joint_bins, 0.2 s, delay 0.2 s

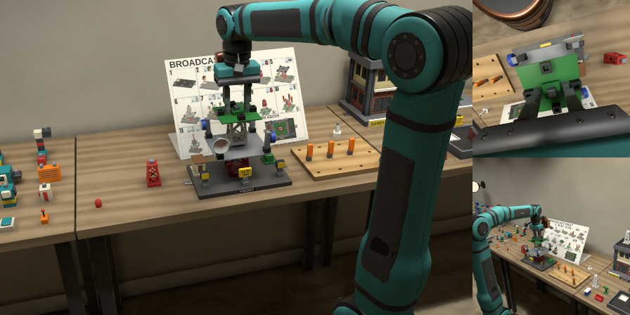R joints -21 -6 108 0 78 17, 559 190 206, 1 0 -100, -7 100 0, 41. Camera -605 434 707, 86 -18 -48, -20 -98 0

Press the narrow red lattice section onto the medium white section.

125 129 116 128 139 131 96
